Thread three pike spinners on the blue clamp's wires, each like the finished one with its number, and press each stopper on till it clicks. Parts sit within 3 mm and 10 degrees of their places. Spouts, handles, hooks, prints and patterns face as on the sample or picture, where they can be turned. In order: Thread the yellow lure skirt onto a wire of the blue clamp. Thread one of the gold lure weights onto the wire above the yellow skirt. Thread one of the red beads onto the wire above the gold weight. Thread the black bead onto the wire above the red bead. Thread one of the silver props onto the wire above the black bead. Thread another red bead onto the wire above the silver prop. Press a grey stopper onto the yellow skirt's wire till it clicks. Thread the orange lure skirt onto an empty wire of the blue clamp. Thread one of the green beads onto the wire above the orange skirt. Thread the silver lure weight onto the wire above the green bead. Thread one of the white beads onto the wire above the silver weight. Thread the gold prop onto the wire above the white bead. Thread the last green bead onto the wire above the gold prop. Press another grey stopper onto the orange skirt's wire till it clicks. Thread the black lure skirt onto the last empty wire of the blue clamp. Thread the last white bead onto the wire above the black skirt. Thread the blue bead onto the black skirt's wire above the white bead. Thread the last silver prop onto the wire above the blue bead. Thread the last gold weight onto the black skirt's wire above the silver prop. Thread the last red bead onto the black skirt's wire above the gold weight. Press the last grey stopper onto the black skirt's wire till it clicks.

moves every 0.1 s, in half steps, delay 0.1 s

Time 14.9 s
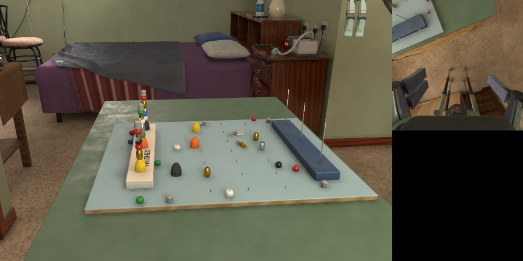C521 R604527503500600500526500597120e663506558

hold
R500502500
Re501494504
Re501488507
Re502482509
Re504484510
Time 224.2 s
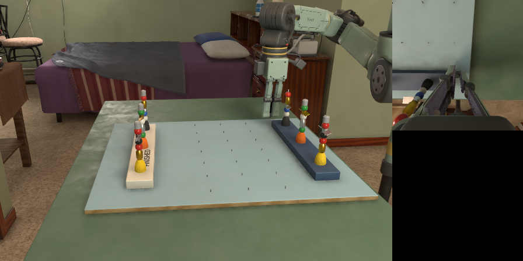C521 R549573485500600500490500600009e615526545

R512406474
R519410457
R525422446e485444476
R527446442e480458480
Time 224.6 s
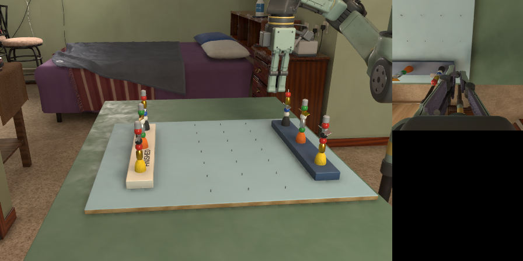C521 R551554480499600500490500600009e613515542

R524470448e474480488
R517496464e472502498
R509510479e477514504
R503514492e485514505
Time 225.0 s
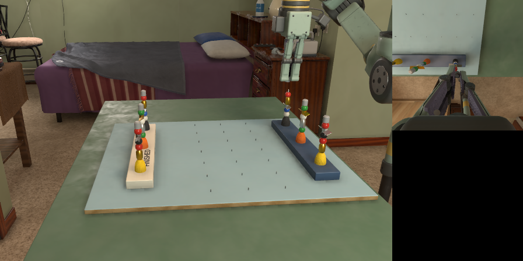C521 R556547470500600500490500600009e609510539

R500510497
R500506500
hold
hold
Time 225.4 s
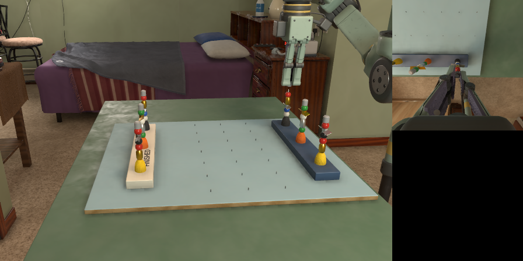C521 R557549468500600500490500600009e607512540

hold
R500502500
R500504500
R501508502
R501510502
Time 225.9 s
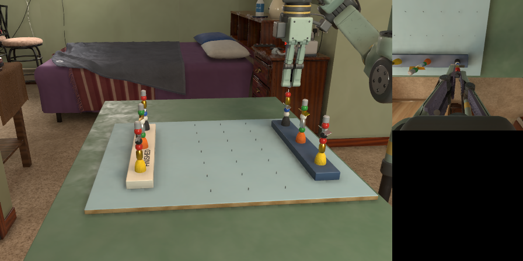C521 R557550468500600500490500600009e607512540

R500510500
R500510500
R500508500
hold
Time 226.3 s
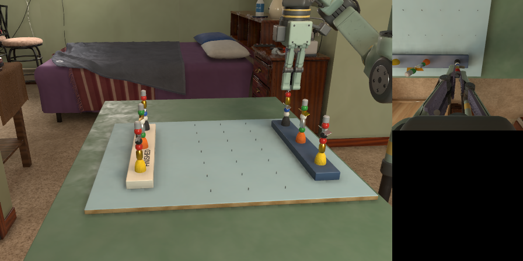C521 R557552469500600500490500600009e607513540

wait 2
R500502500
R500506500
R500508500
R500510500
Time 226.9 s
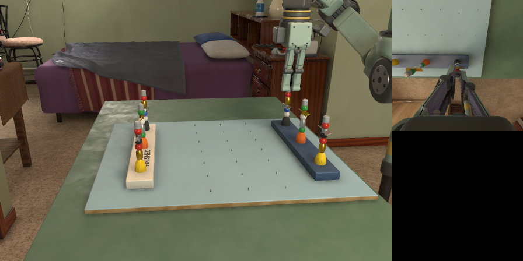C521 R557553469500600500490500600009e607514541

R500514500
R500518500
R500520500
R500524500
hold
